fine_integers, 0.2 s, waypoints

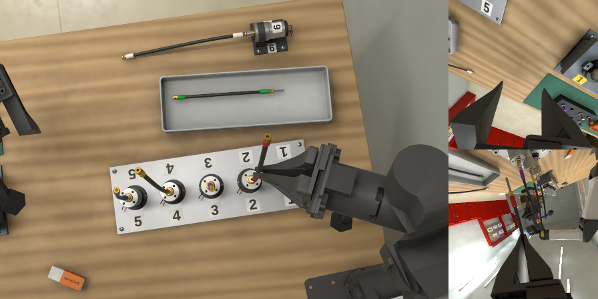R 284 -149 1036, 46 86 -23, -86 50 12, 5. L 411 203 948, 19 -6 -98, -22 97 -10, 75. Camera 266 -93 1642, 10 -2 -99, -20 -98 0
28379,-14907,103634,-8629,16780,8406,491,41090,20328,94844,-3368,29379,-1247,7500

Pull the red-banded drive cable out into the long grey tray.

28378,-14907,103632,-8633,16765,8397,191,41098,20323,94844,-3379,29369,-1250,7500
